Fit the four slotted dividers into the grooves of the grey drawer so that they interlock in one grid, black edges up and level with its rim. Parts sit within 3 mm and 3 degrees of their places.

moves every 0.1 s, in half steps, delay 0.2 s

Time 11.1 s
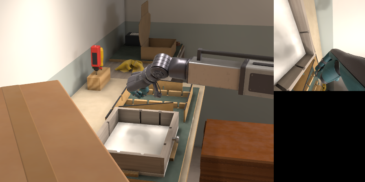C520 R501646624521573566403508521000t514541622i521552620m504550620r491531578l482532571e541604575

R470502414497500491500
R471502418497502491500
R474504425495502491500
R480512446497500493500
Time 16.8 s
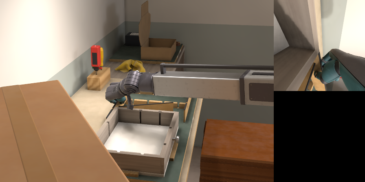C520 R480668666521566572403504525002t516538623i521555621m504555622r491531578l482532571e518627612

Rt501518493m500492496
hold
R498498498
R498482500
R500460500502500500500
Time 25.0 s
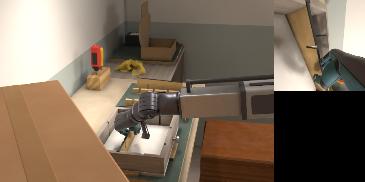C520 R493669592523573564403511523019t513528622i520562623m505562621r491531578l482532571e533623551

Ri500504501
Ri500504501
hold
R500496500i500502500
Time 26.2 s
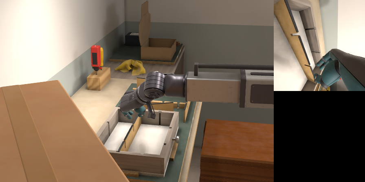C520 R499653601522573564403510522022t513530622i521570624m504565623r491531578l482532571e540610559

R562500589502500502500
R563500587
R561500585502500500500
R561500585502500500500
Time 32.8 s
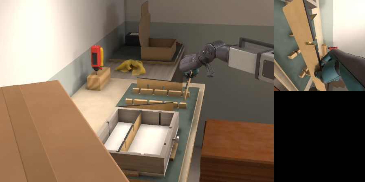C520 R558646685517572567402504521001t515539623i521556621m504554621r491531578l482532571e592606628

R454496411
R449500402498500498500
R448500398499500496500
R449500400497500495500
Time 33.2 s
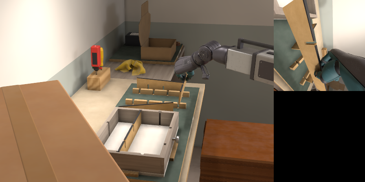C520 R549644666518573566402506521001t515539623i521556621m504554621r491531578l482532571e584604611

R449502400
R447500400496500497500
R447500400496500497500
R447500400496500497500
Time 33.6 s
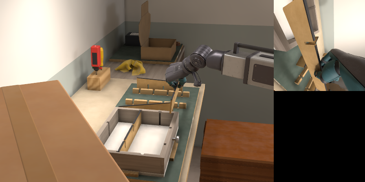C520 R540644647520573566403508521001t515539623i521556621m504554621r491531578l482532571e578603598

R450500399
R449500400496500497500
R449500402
R449500402496500497500
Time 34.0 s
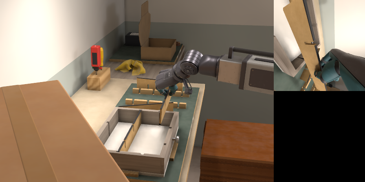C520 R529644625522573564403510521001t515539623i521556621m504554621r491531578l482532571e569602580

R449500402497500495500
R451502405
R454506411496500497500
R466516436
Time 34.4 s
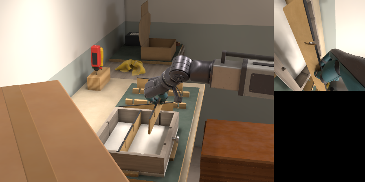C520 R518644603524574563403513521001t515539623i521556621m504554621r491531578l482532571e558602563

R478524460
R491518482
hold
hold
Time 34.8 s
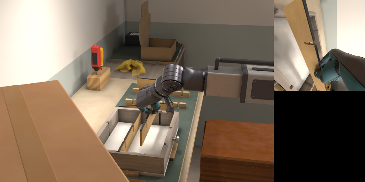C520 R512647590524574562403514521001t516539623i521556621m504554621r491531578l482532571e551604551

R498500502
R498500500
hold
hold
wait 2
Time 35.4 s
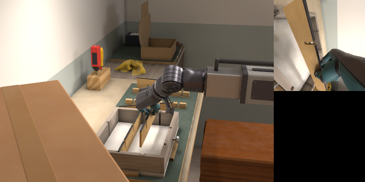C520 R512648590524575562403514521001t516539623i521556621m504554621r491531578l482532571e551604550

hold
R500500502
hold
R500500502
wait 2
R500506500498498498500
R502512498
R502514498500500498500
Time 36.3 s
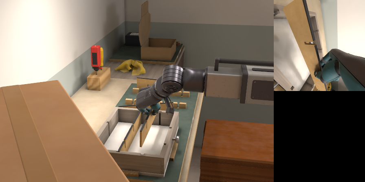C520 R512648590524575562403514521001t516539623i521556621m504554621r491531578l482532571e551604551

R502514500500500498500
R500514500
R500516500
R500516500
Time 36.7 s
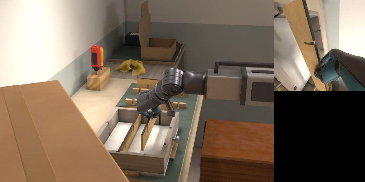C520 R513651590525574562403516520001t516539623i521556621m504554621r491531578l482532571e552607551

R500514500
R498514502
R498516502
hold
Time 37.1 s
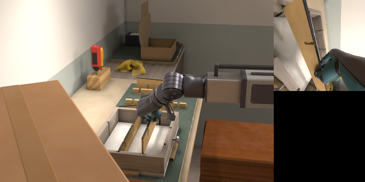C520 R513654590525574562403516520001t516539623i521556621m504554621r491531578l482532571e552609551

R500504500
hold
hold
hold
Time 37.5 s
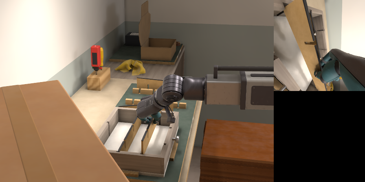C520 R513656590525574562403516520001t516539623i521556621m504554621r491531578l482532571e552611551

R498512500
R498524500498500500500
R498528500
R498528500
R498528500
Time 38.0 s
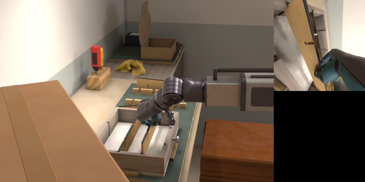C520 R513659590525575562403516520001t516539623i521556621m504554621r491531578l482532571e552613551

R500528502
R500526502
R498524500
R498514500
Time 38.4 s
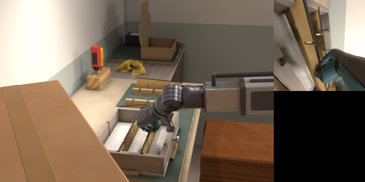C520 R513665590525575562403516520001t516539623i521556621m504554621r491531578l482532571e551618551

hold
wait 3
Rt498491500i499504501m500504500
Rt499492499m501504500
Ri498504501m501504500
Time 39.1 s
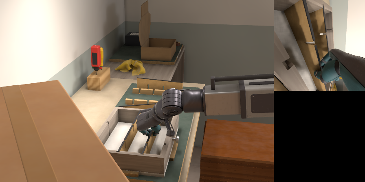C520 R513668590525575561403516520001t516539623i521556621m504554621r491531578l482532571e551621551

R500502500t499491500i499504501m500504500
Rt499496500i501504501m499506501
Rt499499500i502504501m499507502
Rt499502500i502504501
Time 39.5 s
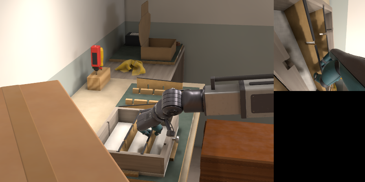C520 R513669590525575561403516520016t514529622i519561622m505559621r491531578l482532571e552621551

Ri501504501
Ri500504500
Ri500504500
Ri500504500
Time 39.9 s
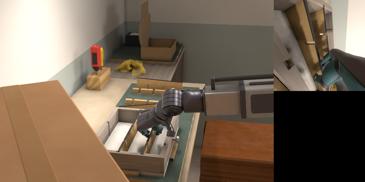C520 R513669590525575561403516520020t513529622i521565623m504565623r491531578l482532571e552621551

hold
R498498502
R498482502
R500464500
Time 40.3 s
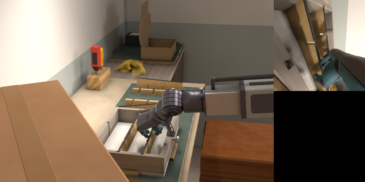C520 R513669590525575561403516520022t513530622i521569624m504565623r491531578l482532571e552621551

R500450500
R498440500
R498442502
R500452502
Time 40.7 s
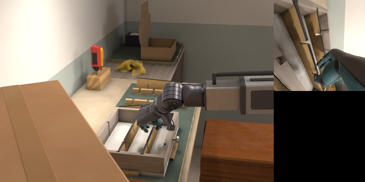C520 R513661590525575561403516520023t513530622i521570624m504565623r491531578l482532571e552615551

R500474502
hold
R498500500
hold
